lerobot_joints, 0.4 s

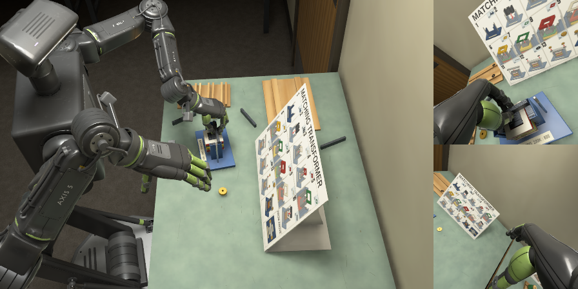R joints 36 115 14 107 117 -94 22, 287 -400 499, 0 0 -100, 100 0 0, 96, tips 15 -12 123, 21 106 124, 4 106 125, -13 107 122, -28 104 102. L joints 88 32 -107 121 39 -78 102, 448 63 100, 4 -5 -100, -100 -1 -4, 3, tips 16 -36 125, 24 -54 126, 7 -56 125, -10 -43 56, -22 -42 51. Torso joints 445. Base. Camera 301 -938 1234, 9 64 -77, 97 -22 -6
{"right_j1.pos": 35.5, "right_j2.pos": 114.8, "right_j3.pos": 14.1, "right_j4.pos": 107.4, "right_j5.pos": 117.4, "right_j6.pos": -93.6, "right_j7.pos": 21.7, "right_grip.pos": 100, "right_thumb_x.pos": 15.0, "right_thumb_y.pos": -12.1, "right_thumb_z.pos": 123.1, "right_index_x.pos": 21.1, "right_index_y.pos": 105.7, "right_index_z.pos": 124.2, "right_middle_x.pos": 4.0, "right_middle_y.pos": 106.3, "right_middle_z.pos": 125.3, "right_ring_x.pos": -12.5, "right_ring_y.pos": 106.7, "right_ring_z.pos": 121.6, "right_little_x.pos": -28.2, "right_little_y.pos": 104.4, "right_little_z.pos": 102.2, "left_j1.pos": 88.2, "left_j2.pos": 31.6, "left_j3.pos": -107.1, "left_j4.pos": 121.0, "left_j5.pos": 38.9, "left_j6.pos": -77.7, "left_j7.pos": 102.4, "left_grip.pos": 4, "left_thumb_x.pos": 15.6, "left_thumb_y.pos": -36.4, "left_thumb_z.pos": 124.6, "left_index_x.pos": 23.8, "left_index_y.pos": -54.2, "left_index_z.pos": 126.3, "left_middle_x.pos": 6.7, "left_middle_y.pos": -55.6, "left_middle_z.pos": 125.5, "left_ring_x.pos": -10.4, "left_ring_y.pos": -42.8, "left_ring_z.pos": 56.1, "left_little_x.pos": -21.9, "left_little_y.pos": -41.5, "left_little_z.pos": 50.9, "t1.pos": 444.9, "forward.pos": 0.0, "left.pos": 0.0, "turn_left.pos": 0.0}

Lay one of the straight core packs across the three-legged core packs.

{"right_j1.pos": 35.5, "right_j2.pos": 114.8, "right_j3.pos": 14.1, "right_j4.pos": 107.4, "right_j5.pos": 117.4, "right_j6.pos": -93.6, "right_j7.pos": 21.7, "right_grip.pos": 100, "right_thumb_x.pos": 14.9, "right_thumb_y.pos": -12.0, "right_thumb_z.pos": 123.1, "right_index_x.pos": 21.1, "right_index_y.pos": 105.6, "right_index_z.pos": 124.3, "right_middle_x.pos": 3.9, "right_middle_y.pos": 106.3, "right_middle_z.pos": 125.3, "right_ring_x.pos": -12.6, "right_ring_y.pos": 106.7, "right_ring_z.pos": 121.6, "right_little_x.pos": -28.2, "right_little_y.pos": 104.3, "right_little_z.pos": 102.2, "left_j1.pos": 87.9, "left_j2.pos": 31.7, "left_j3.pos": -107.2, "left_j4.pos": 120.9, "left_j5.pos": 38.4, "left_j6.pos": -77.5, "left_j7.pos": 102.5, "left_grip.pos": 0, "left_thumb_x.pos": 17.3, "left_thumb_y.pos": -45.3, "left_thumb_z.pos": 122.1, "left_index_x.pos": 22.6, "left_index_y.pos": -47.9, "left_index_z.pos": 123.9, "left_middle_x.pos": 6.4, "left_middle_y.pos": -52.0, "left_middle_z.pos": 123.8, "left_ring_x.pos": -10.6, "left_ring_y.pos": -43.1, "left_ring_z.pos": 56.0, "left_little_x.pos": -21.3, "left_little_y.pos": -41.1, "left_little_z.pos": 51.7, "t1.pos": 444.9, "forward.pos": -0.1, "left.pos": 0.0, "turn_left.pos": 0.0}
